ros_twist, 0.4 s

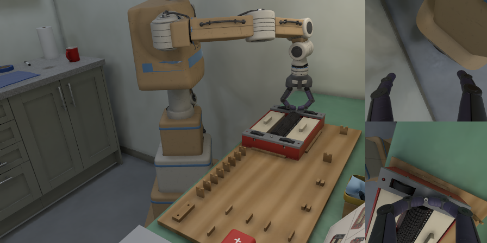R 477 -144 890, 0 0 -100, 99 -15 0, 6, tips 0 -12 130, 0 11 130. L 47 333 463, 9 0 -100, -76 -65 -6, 126, tips 0 75 146, 0 -74 147. Base. Camera 194 -1277 1409, -13 89 -43, 99 10 -9

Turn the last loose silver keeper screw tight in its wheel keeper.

right_twist: {linear: {x: 0.000, y: 0.000, z: 0.000}, angular: {x: 0.00, y: 0.00, z: 0.04}}
right_gripper: {position: 0.014}
right_thumb: {thumb_x: 0.000, thumb_y: -0.003, thumb_z: 0.000}
right_index: {index_x: 0.000, index_y: 0.005, index_z: 0.000}
left_twist: {linear: {x: 0.000, y: 0.000, z: 0.000}, angular: {x: 0.00, y: 0.00, z: 0.00}}
left_gripper: {position: 0.126}
left_thumb: {thumb_x: 0.000, thumb_y: 0.000, thumb_z: 0.000}
left_index: {index_x: 0.000, index_y: 0.000, index_z: 0.000}
cmd_vel: {linear: {x: 0.000, y: 0.000}, angular: {z: 0.000}}
